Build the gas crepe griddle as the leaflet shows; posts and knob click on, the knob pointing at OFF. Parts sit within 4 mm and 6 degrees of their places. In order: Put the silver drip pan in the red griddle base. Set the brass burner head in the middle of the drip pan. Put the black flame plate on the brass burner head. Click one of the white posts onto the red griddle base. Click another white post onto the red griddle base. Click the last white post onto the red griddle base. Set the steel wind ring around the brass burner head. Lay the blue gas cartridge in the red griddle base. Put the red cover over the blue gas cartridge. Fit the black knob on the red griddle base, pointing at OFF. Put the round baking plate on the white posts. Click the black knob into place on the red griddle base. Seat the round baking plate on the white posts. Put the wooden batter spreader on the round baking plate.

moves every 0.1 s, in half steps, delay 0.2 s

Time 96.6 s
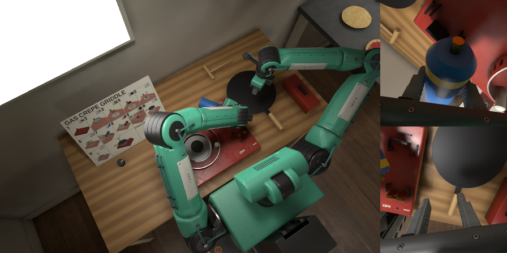C570 R565765390501600500555500583042e656718388 L522789378466580549448527419051e477686316

L554516467477550520500e527510517
L557518469485534513500
L551516470494516506500
L530508482499506503500
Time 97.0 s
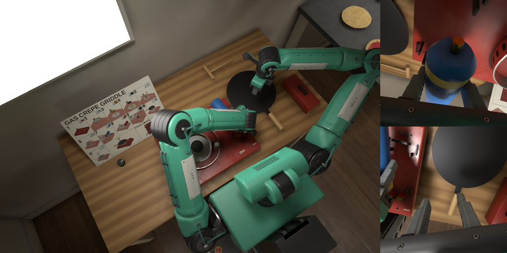C570 R565765390501600500555500583042e656717388 L533792372471584546418503443051e484688318

hold
L499498496
hold
hold
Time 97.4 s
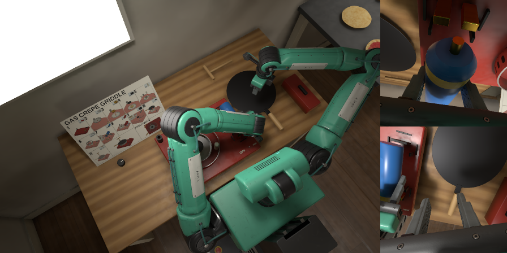C570 R565765390501600500555500583042e656717389 L539794369472584546415501447051e487688320

L502504499499500498500
L502508499497500499500
L499510498497500499500
L499512496
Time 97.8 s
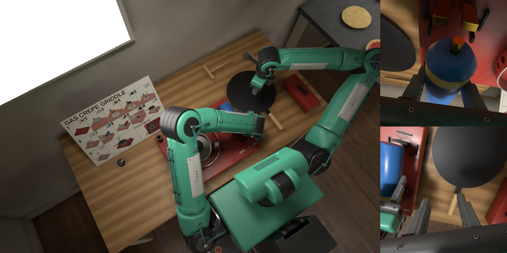C570 R565765390501600500555500583042e656717388 L539795369472585546415501447051e487689320

L499514496
L499514498
L499516498
L499520496e496526518
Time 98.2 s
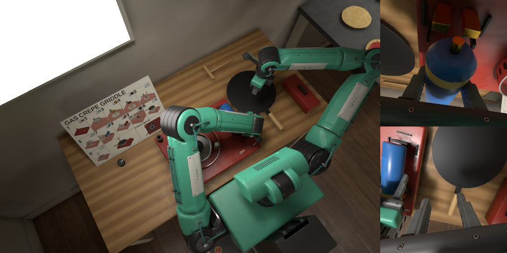C570 R565765390501600500555500583042e656717388 L539799369473585545415501447051e487691322

L501524496e489534525
L499522498e490534522
L499516498e489530518
L501512496e489526516
